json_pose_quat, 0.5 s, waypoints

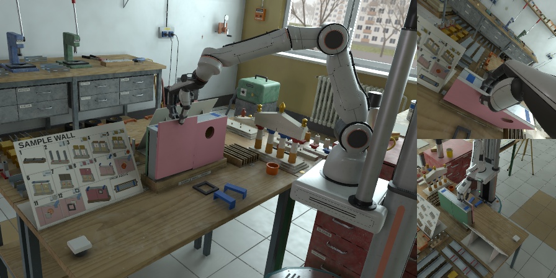R 662 289 298, 1 -1 -100, 99 -13 2, 7, tips 22 52 176, 34 80 178, 10 81 178, -15 61 79, -31 60 72. Base. Camera -251 1315 759, 55 -75 -36, -78 -62 9
{"arm": {"position": [0.662, 0.289, 0.298], "rotation": [0.008, 0.753, 0.658, 0.003], "gripper": 0.007, "thumb": [0.022, 0.052, 0.176], "index": [0.034, 0.080, 0.178], "middle": [0.010, 0.081, 0.178], "ring": [-0.015, 0.061, 0.079], "little": [-0.031, 0.060, 0.072]}, "base": [0.000, 0.000, 0.000]}

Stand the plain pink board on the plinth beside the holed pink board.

{"arm": {"position": [0.661, 0.290, 0.293], "rotation": [0.015, 0.753, 0.658, 0.004], "gripper": 0.000, "thumb": [0.025, 0.074, 0.168], "index": [0.031, 0.067, 0.173], "middle": [0.009, 0.069, 0.172], "ring": [-0.014, 0.060, 0.079], "little": [-0.031, 0.059, 0.073]}}
